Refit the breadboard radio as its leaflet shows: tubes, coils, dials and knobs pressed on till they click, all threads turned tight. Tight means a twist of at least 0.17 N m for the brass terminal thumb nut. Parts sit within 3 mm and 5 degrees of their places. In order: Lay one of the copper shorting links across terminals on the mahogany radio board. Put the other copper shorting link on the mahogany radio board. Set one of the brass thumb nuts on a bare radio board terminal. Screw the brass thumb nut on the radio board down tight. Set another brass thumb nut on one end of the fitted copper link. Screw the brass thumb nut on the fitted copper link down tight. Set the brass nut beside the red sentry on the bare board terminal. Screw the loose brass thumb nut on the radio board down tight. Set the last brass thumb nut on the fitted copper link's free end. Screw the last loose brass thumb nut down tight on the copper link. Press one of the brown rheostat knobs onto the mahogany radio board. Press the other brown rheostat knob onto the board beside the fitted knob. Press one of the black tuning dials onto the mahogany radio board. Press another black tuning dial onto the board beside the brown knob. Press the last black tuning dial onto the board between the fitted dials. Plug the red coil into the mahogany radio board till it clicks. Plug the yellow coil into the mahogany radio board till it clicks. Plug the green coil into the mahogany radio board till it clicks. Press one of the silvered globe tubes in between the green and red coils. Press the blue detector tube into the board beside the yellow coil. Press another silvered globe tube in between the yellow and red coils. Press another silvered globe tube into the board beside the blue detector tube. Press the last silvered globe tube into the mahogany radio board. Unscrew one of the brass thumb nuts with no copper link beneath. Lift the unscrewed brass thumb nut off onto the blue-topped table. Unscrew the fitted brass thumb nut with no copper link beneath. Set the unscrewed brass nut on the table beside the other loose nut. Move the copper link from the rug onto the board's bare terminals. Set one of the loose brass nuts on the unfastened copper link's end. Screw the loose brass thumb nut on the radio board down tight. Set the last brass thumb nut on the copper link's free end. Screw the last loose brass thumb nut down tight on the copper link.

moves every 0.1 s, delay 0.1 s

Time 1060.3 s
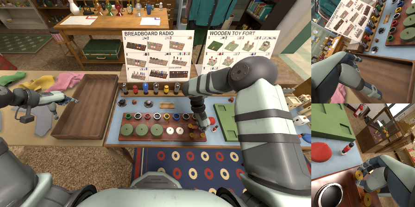C553 R561645322499600500549501413014t508526603i521554605m504551604r491537547e558545306 L405604321500600500449500414061t512511603i513411604m505464562r491466555e428512277

R503500501500495500500t500501500i500499500m501500500
R503500501501493500500t500499500i499500500m500501500
Ri500501500m499501500
R503496500501499500500t501500500
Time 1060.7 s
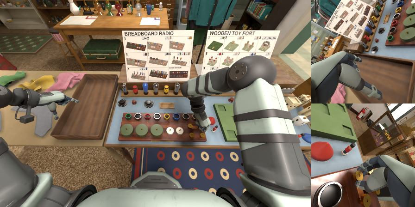C553 R562644322499600500554501416017t506524604i521555605m504553605r491537547e556545306 L405604321500600500449500414061t512511603i513411604m505464562r491466555e428512277

R506488497500501500500t501499500i500501500m500501500
R516480496500498500500t501497500i500504500m500504500
R531477499500488500500t504492500i500508500m501508500r500499504
R542479506500479500500t504492500i499508500m501509500
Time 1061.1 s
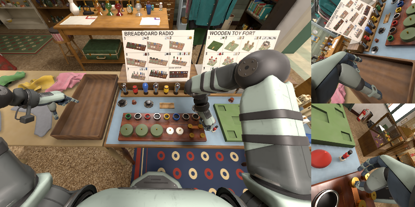C553 R566638322499600500557501418023t507522604i521558605m504556605r491537547e558540304 L405604321500600500449500414061t512511603i513411604m505464562r491466555e428512277

R547481514500475500500t504494500i499505500r500499504
R549483521500474500500r500499504
R549484526500474500500r500499504
R548487529500474500500t501500500
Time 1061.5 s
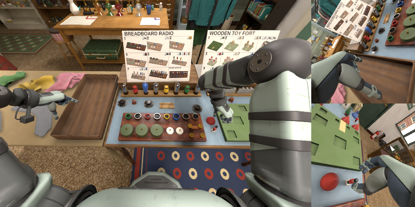C553 R586630329499600500582501443037t511515604i520564605m505564605r491535552e559533300 L405604321500600500449500414061t512511603i513411604m505464562r491466555e428512277

R547489531501474500500r500499502
R546491532501474499500
R545493535501473499500
R543496537500474500500
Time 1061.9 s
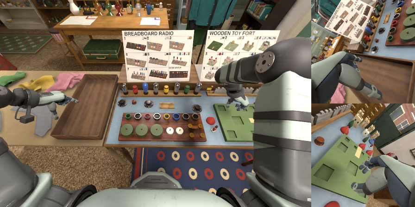C553 R606626343499600500597501478037t512515604i520564605m505564605r491534555e563532299 L405604321500600500449500414061t512511603i513411604m505464562r491466555e428512277

R542499538500474500500
R541503540501474500500
R537509542501474500500
R530516542501474500500
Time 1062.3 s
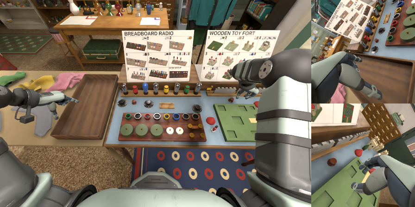C553 R625626362499600500598501520037t512515604i520564605m505564605r491534555e572541302 L405604321500600500449500414061t512511603i513411604m505464562r491466555e428512277

R519524538501476500500
R509528529501481500500
R500528518501487500500
R497522508501493501500
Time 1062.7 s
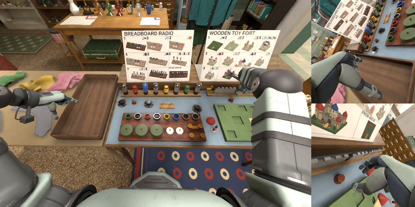C553 R630636374500600500589500546037t512515604i520564605m505564605r491534555e577556305 L405604321499600500449500414061t512511603i513411604m505464562r491466555e428512277

R498512502
R499504500
hold
hold
R500508499500499500500
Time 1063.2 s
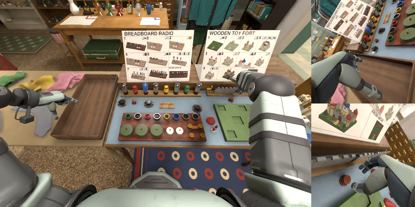C553 R630639375499600501588500548037t512515604i520564605m505564605r491534555e578558306 L405604321499600500449500414061t512511603i513411604m505464562r491466555e428512277

R499516499
R499521498
R498520499
R499519499
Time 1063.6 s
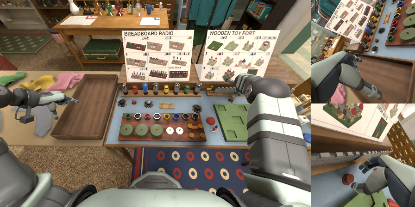C553 R630644375499600500587500549037t512515604i520564605m505564605r491534555e578562306 L405604321499600500449500414061t512511603i513411604m505464562r491466555e428512277

R499518499
R500515499
R500511499
hold
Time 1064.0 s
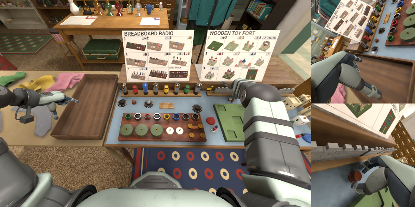C553 R629651375499600500587500549037t512515604i520564605m505564605r491534555e578568307 L405604321499600500449500414061t512511603i513411604m505464562r491466555e428512277

hold
hold
Rt501503500i500497500m501497500
R500501499500501499500t501506500i500493500m501494500
Rt500509500i500490500m500491500
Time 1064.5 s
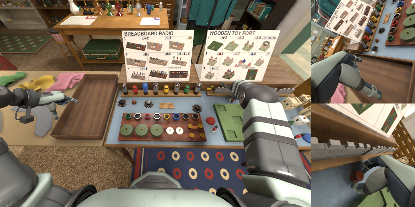C553 R629652375499600501587500549036t512515604i520564605m505563605r491534555e578569307 L405604321499600500449500414061t512511603i513411604m505464562r491466555e428511277

Rt500510500i500489500m500490500
Rt500509500i500495500m500496500
R500500499t500497501i500501500m500498501
Rt501504499i499497499m500498499
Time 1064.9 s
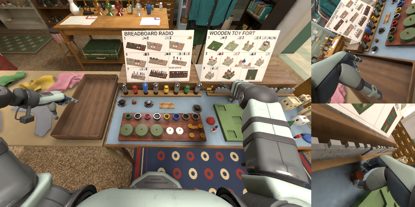C553 R629652375500600500588500548019t512522605i520555606m505554605r491534555e578569307 L405604321499600500449500414061t512511603i513411604m505464562r491466555e428511277

Rt501511497i499492498m500495498r500500498
Rt502517494i499490497m500493496
R500498499r500500498
R499489498500498500500t502517495i498490497m499492497r500500498
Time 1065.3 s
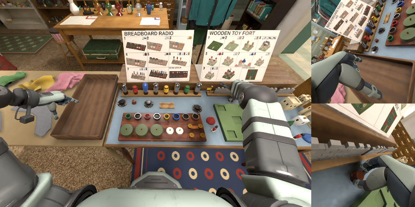C553 R629652375500600500588500548017t512523604i520554605m506553605r491534554e578569307 L405604321499600500449500414061t512511603i513411604m505464562r491466555e428512277

R496478497500496500500m499493498r500500498
R486471492500494500500r500500498
R474469486500493500500r500500498
R463472480500491500500
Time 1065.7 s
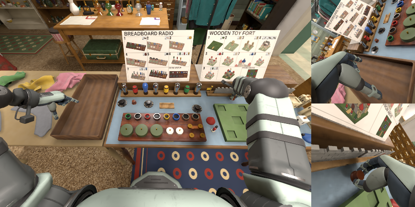C553 R627645374500600500585500552017t513524604i520554605m505552605r491534551e577559306 L405604321499600500449500414061t512511603i513411604m505464562r491466555e428511277

R457478476500491500500r500501498
R454484474500490501500
R453488473499490501500
R453490473499490500500r500501498
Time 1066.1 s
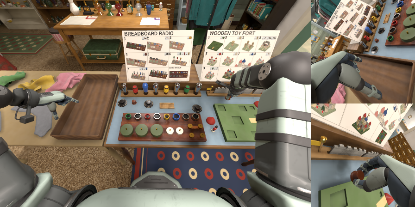C553 R609635365500600501577499564017t513524604i520554605m505552605r491535549e571538301 L405604321500600500449500414061t512511603i513411604m505464562r491466555e428512277

R452492473500491500500
R452494472500491500500
R452495473499491500500
R452496473499490500500
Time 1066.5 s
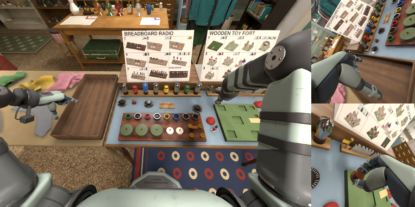C553 R589631354500600501567499574017t513524604i520554605m505552605r491536547e561526295 L405604321499600500449500414061t512511603i513411604m505464562r491466555e428512277

R452497473500490501500
R452498473500491501500e470487486
R452499473500491500500
R452500472499490500500
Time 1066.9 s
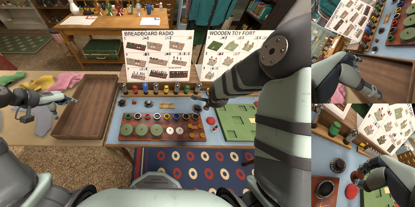C553 R565628341499600501555499584017t513524604i520554605m505552605r491536547e546518288 L405603321499600500449500414061t512511603i513411604m505464562r491466555e428512277

R452501473499490500500e481493488
R453502473500491500500e489495492
R453503473500491501500e494498497
R453505473500491501500e495502502
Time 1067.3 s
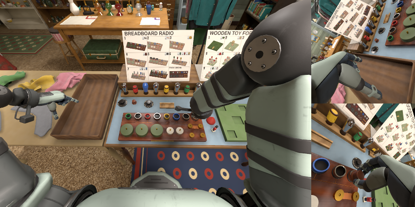C553 R547628331500600501544499590017t513524604i520554605m505552605r491536547e540517285 L405603321500600500449500414061t512511603i513411604m505464562r491466555e428511277

R452506473500490500500e493507506
R456507476500491500500e490511508
R463509479500492500500e489514510
R475514485500495500500e491518514
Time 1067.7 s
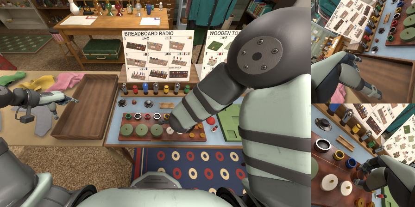C553 R528630320500600501531499595017t513524604i520554605m505552605r491536547e536519287 L405604321500600500449500414061t512511603i513411604m505464562r491466555e428512277

R486517491500497501500e495520516
R495512496e498513511
Re500504503
R501501499
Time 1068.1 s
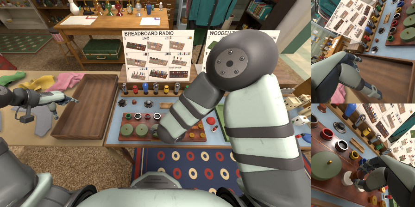C553 R520635316499600501526500597017t513524604i520554605m505552605r491536547e533527292 L405604321500600500449500414061t512511603i513411604m505464562r491466555e428512277

Rt501516495r500501500
hold
hold
hold
